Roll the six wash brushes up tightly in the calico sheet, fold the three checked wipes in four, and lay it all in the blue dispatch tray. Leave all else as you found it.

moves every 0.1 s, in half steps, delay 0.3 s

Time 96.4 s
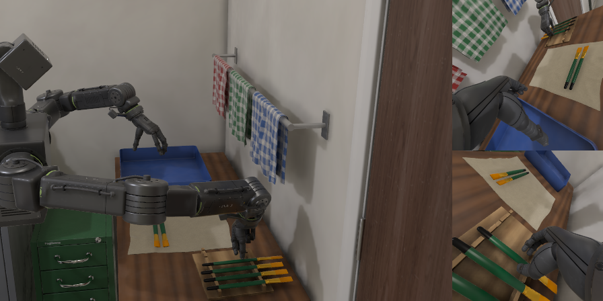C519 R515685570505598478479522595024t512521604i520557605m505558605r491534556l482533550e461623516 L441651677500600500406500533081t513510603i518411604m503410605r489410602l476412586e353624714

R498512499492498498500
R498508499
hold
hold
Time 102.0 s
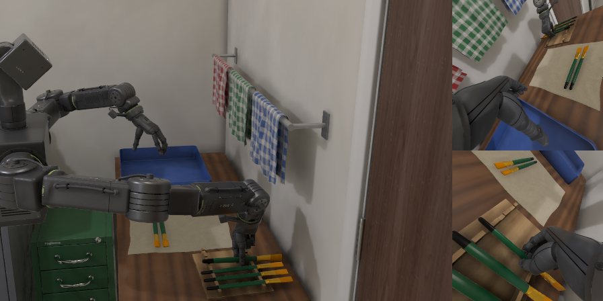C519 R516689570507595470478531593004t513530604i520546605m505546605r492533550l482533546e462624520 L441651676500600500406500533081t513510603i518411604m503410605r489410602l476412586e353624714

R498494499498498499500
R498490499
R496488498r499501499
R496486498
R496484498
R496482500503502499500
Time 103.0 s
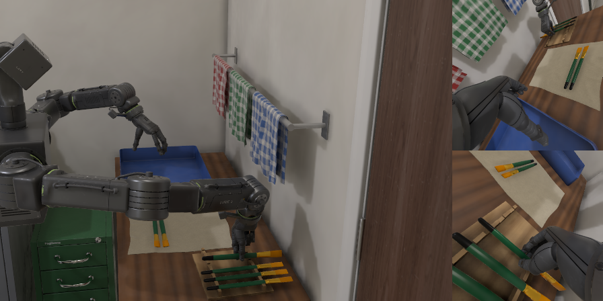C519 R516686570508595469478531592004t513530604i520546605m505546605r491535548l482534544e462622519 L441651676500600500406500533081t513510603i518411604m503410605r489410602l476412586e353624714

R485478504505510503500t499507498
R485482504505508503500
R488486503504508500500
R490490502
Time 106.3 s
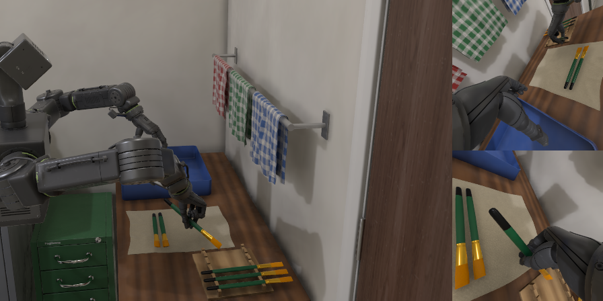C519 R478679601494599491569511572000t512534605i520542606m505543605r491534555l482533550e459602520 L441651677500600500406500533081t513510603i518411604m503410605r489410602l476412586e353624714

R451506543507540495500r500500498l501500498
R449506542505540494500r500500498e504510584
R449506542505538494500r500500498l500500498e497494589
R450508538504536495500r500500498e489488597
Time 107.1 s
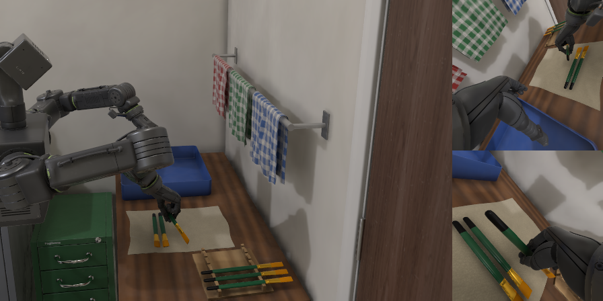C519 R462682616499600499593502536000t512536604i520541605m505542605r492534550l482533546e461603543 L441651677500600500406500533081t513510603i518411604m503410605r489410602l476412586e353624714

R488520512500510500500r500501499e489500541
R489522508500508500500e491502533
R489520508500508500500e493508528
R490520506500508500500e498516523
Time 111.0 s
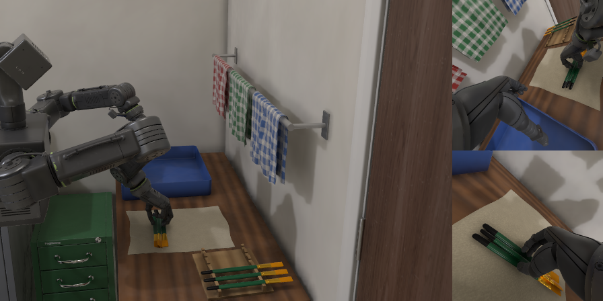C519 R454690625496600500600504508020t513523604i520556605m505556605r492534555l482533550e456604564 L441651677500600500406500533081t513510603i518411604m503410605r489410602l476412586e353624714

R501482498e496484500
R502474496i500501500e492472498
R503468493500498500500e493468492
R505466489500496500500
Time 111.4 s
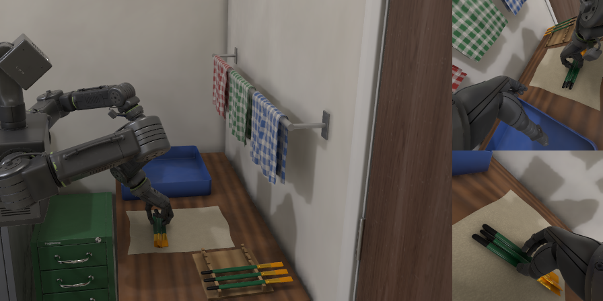C519 R454689625496600500600504508022t513522604i520556605m505557605r492534555l482533550e456604564 L441651677500600500406500533081t513510603i518411604m503410605r489410602l476412586e353624714

R512466484500490500500
R518470477501484498500m500501500
R525472472501480498500
R527474466501476498500
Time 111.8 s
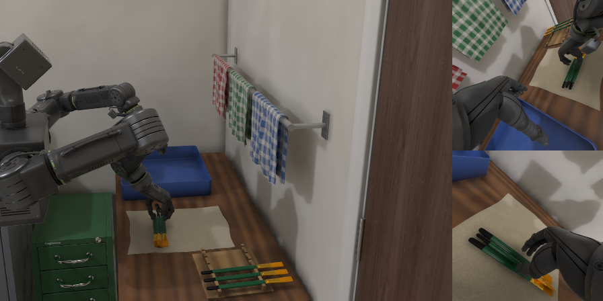C519 R455685624496600500599504509023t513522604i520557605m505557605r492534555l482533550e455599562 L441651677500600500406500533081t513510603i518411604m503410605r489410602l476412586e353624714

R530476466501474498500
R531478464499472497500e511492432
R531478464502472496500e512506428
R531478464502474496500t500499500e511506426
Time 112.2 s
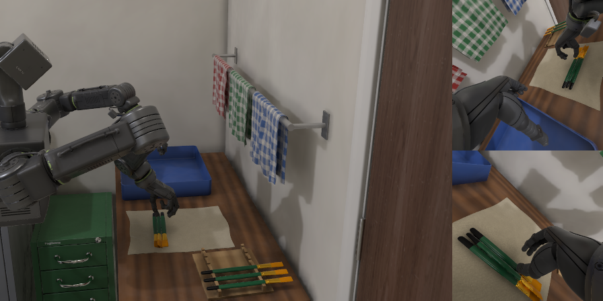C519 R459680620497600500598503521023t513522604i520557605m505557605r492534555l482533550e456595555 L441651677500600500406500533081t513510603i518411604m503410605r489410602l476412586e353624714

R529478467502476496500e506502432
R525480470501478498500
R519484478501484498500
R512490484500488500500
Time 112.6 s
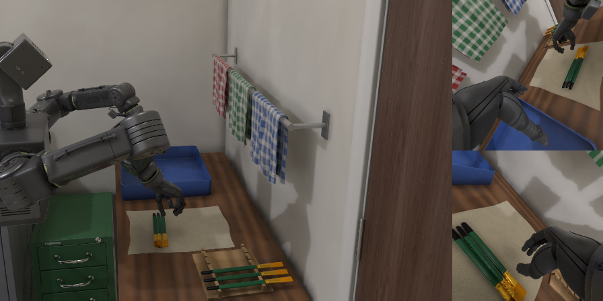C519 R465677615499600500593501536024t513522604i520557605m505558605r492534555l482533550e458595543 L441651677500600500406500533081t513510603i518411604m503410605r489410602l476412586e353624714

R507494490
hold
hold
hold
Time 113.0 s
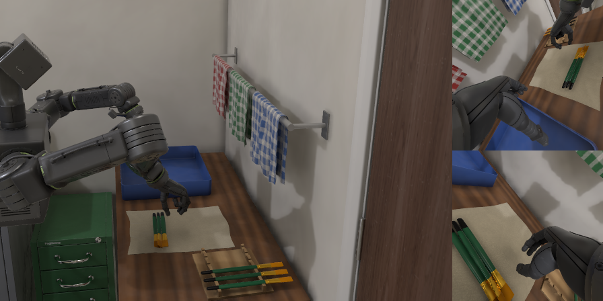C519 R468674611499600500590501544024t513521604i520557605m505558605r492534555l482533550e458594535 L441651677500600500406500533081t513510603i518411604m503410605r489410602l476412586e353624714

R502498492500496500500
R507498486498492499500
R517500475497484501500
R524500463496478503500
R535500450496470505500
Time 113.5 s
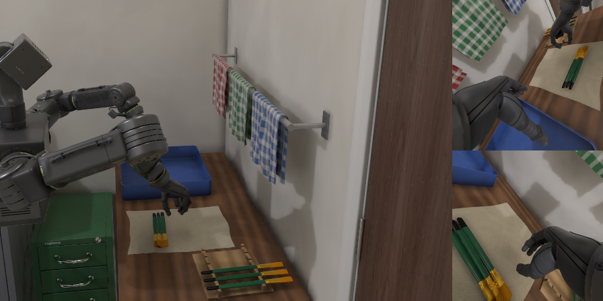C519 R469674611499600500589501545024t513521604i520557605m505558605r492534555l482533550e458594533 L441651677500600500406500533081t513510603i518411604m503410605r489410602l476412586e353624714

R540500444494464504500
R543500439493462505500e491518422
R546500438493460505500e491530422
R546500436493460505500e491538422
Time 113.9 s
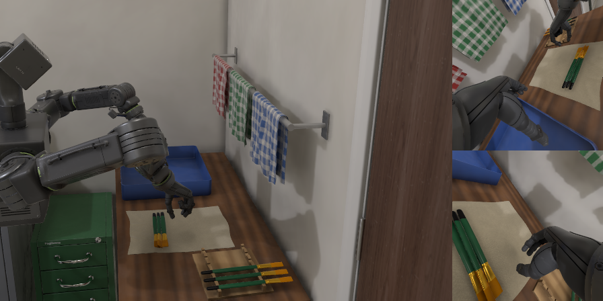C519 R472674606498600498583503555024t513521604i520557605m505558605r492534555l482533550e458594526 L441651677500600500406500533081t513510603i518411604m503410605r489410602l476412586e353624714

R546500436493460505500
R545500435493460505500
R546500438494458504500
R546500438494458504500
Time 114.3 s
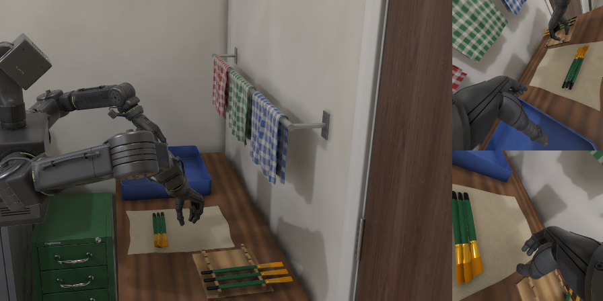C519 R480675596496600493569508572024t513521604i520557605m505558605r492534555l482533550e456598513 L441651677500600500406500533081t513510603i518411604m503410605r489410602l476412586e353624714

R546500438492458503500
R544500437491458505500
R544500437491458505500
R545502439491460505500
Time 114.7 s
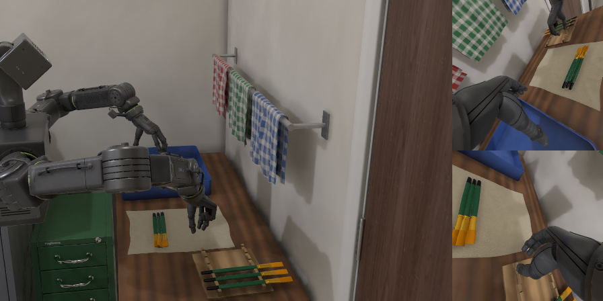C519 R487675586495599488551513585024t513521604i520557605m505558605r492534555l482533550e454602505 L441651677500600500406500533081t513510603i518411604m503410605r489410602l476412586e353624714

R545504444492460503500
R546508451492460503500
R545512457492460503500
R546516464491462500500
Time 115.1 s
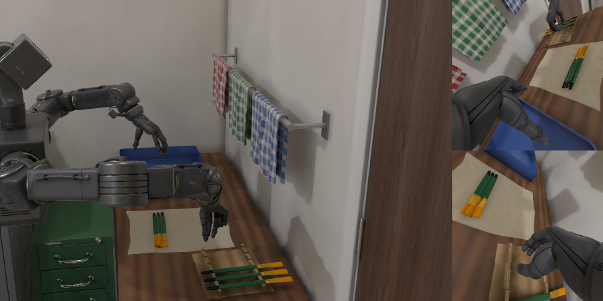C519 R495675575496598482530518594024t513521604i520557605m505558605r492534555l482533550e453607500 L441651676500600500406500533081t513510603i518411604m503410605r489410602l476412586e353624714

R546520469491464500500e520518536
R547522472490464497500
R546520473490464497500
R544520477492466498500
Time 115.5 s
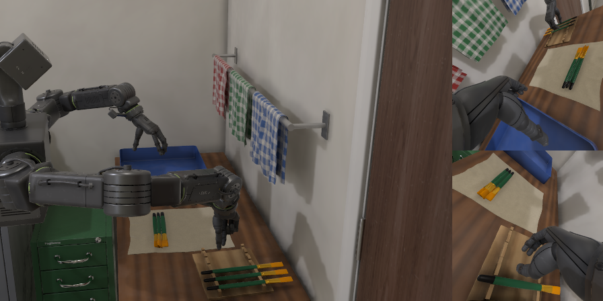C519 R503677568498597477508523597024t513521604i520557605m505558605r492534555l482533550e455612502 L441651676500600500406500533081t513510603i518411604m503410605r489410602l476412586e353624714

R539520479492470498500
R530524483494478499500
R519524487496484500500
R512524493
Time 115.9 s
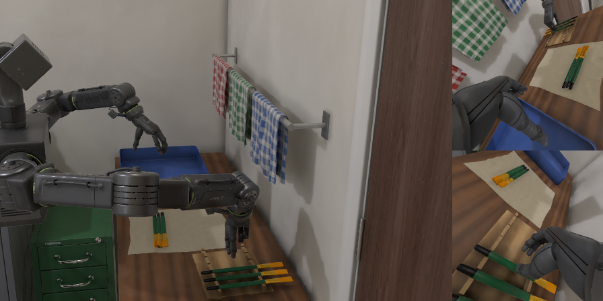C519 R511680563504596473489528595024t513521604i520557605m505558605r492534555l482533550e458615508 L441651676500600500406500533081t513510603i518411604m503410605r489410602l476412586e353624714

R505524494498496499500
R502524496
R501520498
R500516500
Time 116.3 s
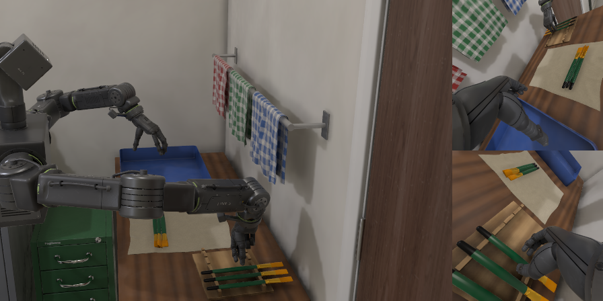C519 R515684561506595471478530593024t513521604i520557605m505558605r492534555l482533550e460619513 L441651676500600500406500533081t513510603i518411604m503410605r489410602l476412586e353624714

R498510499
hold
hold
hold
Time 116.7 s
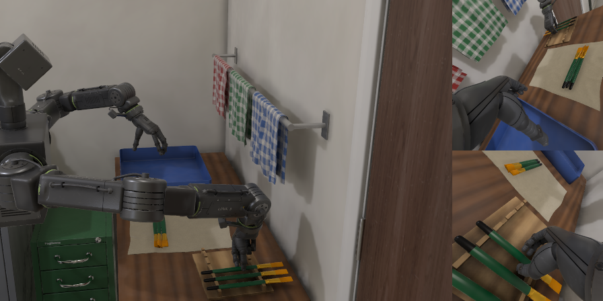C519 R516688561507595470478531593024t513521604i520557605m505558605r492534555l482533550e461621514 L441651676500600500406500533081t513510603i518411604m503410605r489410602l476412586e353624714

Rt500503500i500497500m500497500
Rt500505500i500495500m500495500
Rt500505500i500495500m500495500
Rt500504500i500495500m500495500
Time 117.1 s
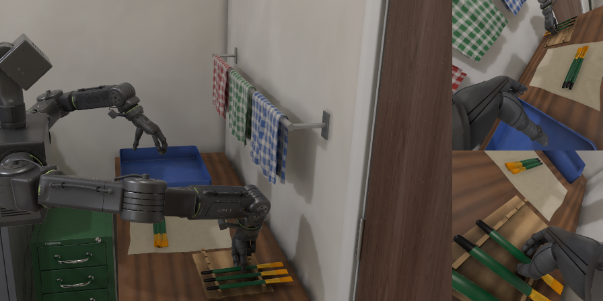C519 R516689561507595470478531593024t513521604i520557605m505557605r492534555l482533550e461621514 L441651676500600500406500533081t513510603i518411604m503410605r489410602l476412586e353624714

Rt500504500i500495500m500495500
Rt500504500i500495500m500495500
Rt500499500i500494500m500494500
Rt500501500i500497500m500498500
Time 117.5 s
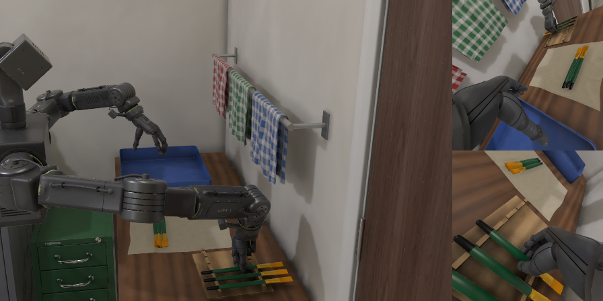C519 R516689561507595470478531593012t513526605i520551605m505551606r492534555l482533550e461621514 L441651676500600500406500533081t513510603i518411604m503410605r489410602l476412586e353624714

Rt500507498i499498499m500498499r500500499
Rt501509498i499498499m500498498r500500497l500500498
Rt501509498i499496498m500496498
Rt501507498l501500498
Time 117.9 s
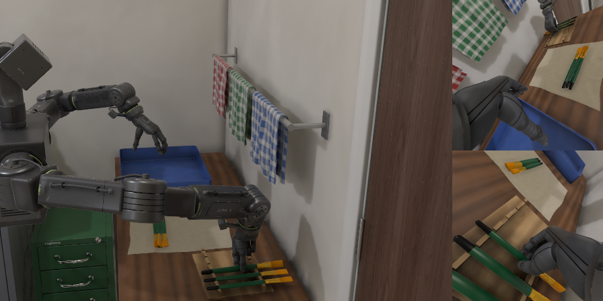C519 R516689561507595470478531593007t513527605i520546606m505547606r492534555l482533550e461621514 L441651676500600500406500533081t513510603i518411604m503410605r489410602l476412586e353624714

Rr500500498l501500498
Rr500500498
hold
Rr500501498l500501499
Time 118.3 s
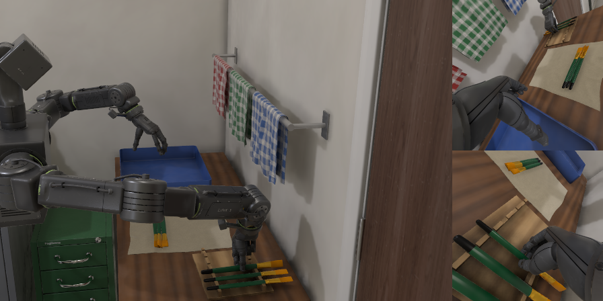C519 R516689561507595470478531593005t513529605i520546605m506547605r492534553l483533547e461621514 L441651676500600500406500533081t513510603i518411604m503410605r489410602l476412586e353624714

hold
hold
Rt500507498r499501499l500501499
hold
R498500499
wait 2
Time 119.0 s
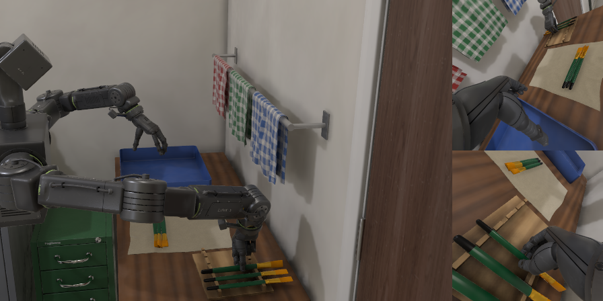C519 R516689561507595470478531593005t513529604i520546605m506546605r492535550l482534545e461621514 L441651676500600500406500533081t513510603i518411604m503410605r489410602l476412586e353624714

R498496499
R499492497
R498486499
R498480499500502500500
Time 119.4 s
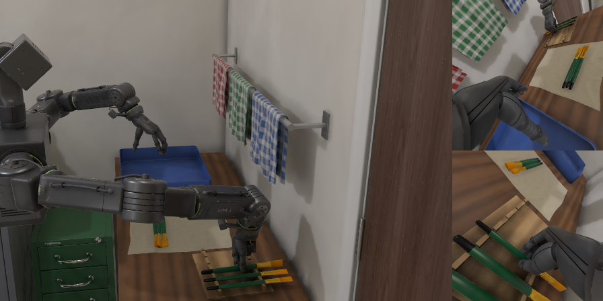C519 R516689561507595470478531593005t512529604i520546605m506546605r491535549l482535545e461621514 L441651676500600500406500533081t513510603i518411604m503410605r489410602l476412586e353624714

R495476502502504501500
R489472504504506502500
R483472507506510501500e497482488
R480472508506512501500
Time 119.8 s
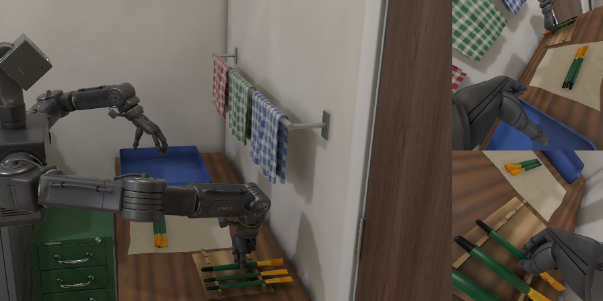C519 R516687561507595470478531593005t512529604i520546605m506546605r491535549l482535545e460621514 L441651676500600500406500533081t513510603i518411604m503410605r489410602l476412586e353624714

R480474510506512501500
R483480507505510503500
R488486506504508502500i500497499
hold
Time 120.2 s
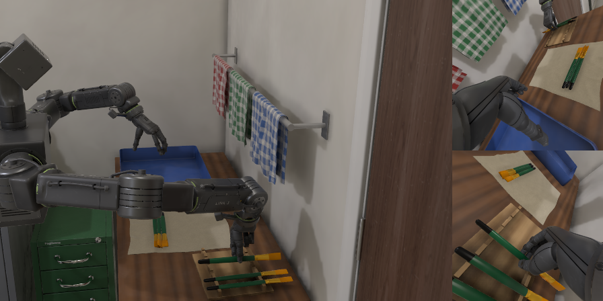C519 R514683562505596472483528595005t512529604i520546605m506546605r491535549l482535545e460618511 L441651676500600500406500533081t513510603i518411604m503410605r489410602l476412586e353624714

hold
hold
hold
R494496504501502498500
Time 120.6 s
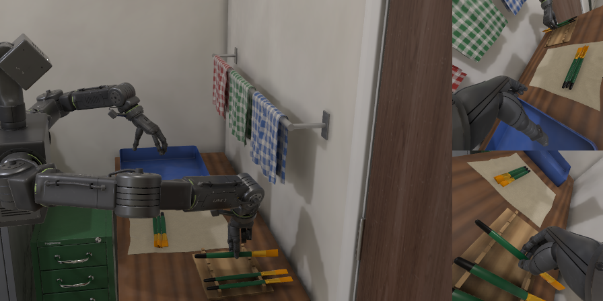C519 R512681563503597474487526596005t512529604i521546605m506546605r491535549l482535545e459616509 L441651676500600500406500533081t513510603i518411604m503410605r489410602l476412586e353624714

R489496508503506499500
R482494518503512499500
R474492525504518500500
R466490535504524500500
R460490541507528499500t501508498i499498499
R459490544507530499500e492478489
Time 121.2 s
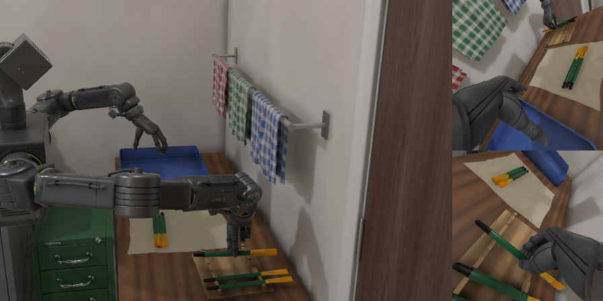C519 R511680565503597475490525596005t512529604i521546605m506546605r491535549l482535545e458616508 L441651676500600500406500533081t513510603i518411604m503410605r489410602l476412586e353624714

R458490546507530499500e494474495
R458488546507532499500
R456488545507532499500
R456490545507532499500
